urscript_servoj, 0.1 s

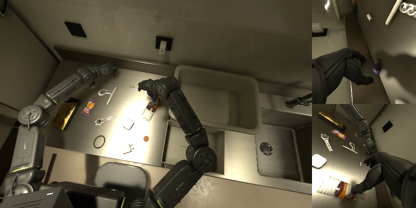R joints 103 43 -81 84 108 -73 -17, 569 -142 994, 0 0 -100, 50 86 0, 77, tips 13 -6 104, 17 84 106, 4 84 105, -10 85 102, -23 84 88. L joints 88 27 -95 57 95 -24 -63, 772 132 855, 74 15 -66, -26 96 -6, 46, tips 13 -10 105, 20 -69 105, 5 -69 105, -8 -34 56, -18 -33 50. Torso joints 556. Base. Camera 248 -210 1666, 38 2 -92, 16 -99 5
servoj([1.7998, 0.7497, -1.4181, 1.4665, 1.8910, -1.2712, -0.2896]) # right
rq_move(10) # right
set_thumb([0.013, -0.006, 0.104]) # right
set_index([0.017, 0.084, 0.106]) # right
set_middle([0.004, 0.084, 0.105]) # right
set_ring([-0.010, 0.085, 0.102]) # right
set_little([-0.023, 0.084, 0.088]) # right
servoj([1.5392, 0.4657, -1.6535, 0.9928, 1.6572, -0.4128, -1.1010]) # left
rq_move(108) # left
set_thumb([0.013, -0.010, 0.105]) # left
set_index([0.020, -0.069, 0.105]) # left
set_middle([0.005, -0.069, 0.105]) # left
set_ring([-0.008, -0.034, 0.056]) # left
set_little([-0.018, -0.033, 0.050]) # left
set_torso([0.556])
set_base([0.000, 0.000, 0.0000])

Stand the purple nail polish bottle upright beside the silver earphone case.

servoj([1.7980, 0.7507, -1.4186, 1.4677, 1.8900, -1.2695, -0.2897]) # right
rq_move(9) # right
set_index([0.018, 0.084, 0.106]) # right
set_middle([0.004, 0.085, 0.106]) # right
set_ring([-0.011, 0.084, 0.102]) # right
set_little([-0.024, 0.084, 0.088]) # right
servoj([1.5303, 0.4614, -1.6580, 0.9890, 1.6487, -0.3977, -1.0914]) # left
set_index([0.020, -0.068, 0.105]) # left
set_middle([0.005, -0.068, 0.105]) # left
set_ring([-0.009, -0.034, 0.055]) # left
